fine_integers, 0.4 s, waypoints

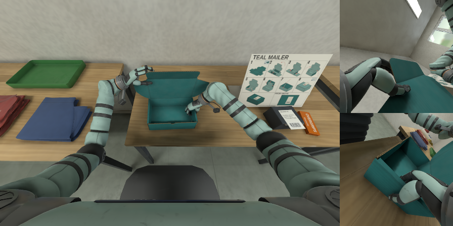R 469 -130 30, 1 -9 -100, -1 100 -9, 4, tips 12 28 105, 18 43 99, 3 45 99. L 523 84 253, 30 -90 -31, 7 34 -94, 44, tips 20 -12 105, 17 -69 105, 4 -68 105. Base. Head 0 52. Camera 118 1 596, 54 0 -84, 0 -100 0
46940,-13008,2962,-128,31320,-1450,381,1212,2802,10460,1827,4349,9904,302,4536,9923,52265,8450,25312,-1714,23238,-16449,4412,1962,-1221,10456,1682,-6948,10523,358,-6837,10520,0,0,0,-8,9018

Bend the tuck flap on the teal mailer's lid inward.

46932,-13008,2182,-125,31381,-1426,0,1580,4912,9596,1760,3730,9620,381,3905,9633,51665,8250,24712,1298,22278,-14463,4664,372,-858,10325,1876,-6685,10521,354,-6921,10532,39,40,0,-12,9015
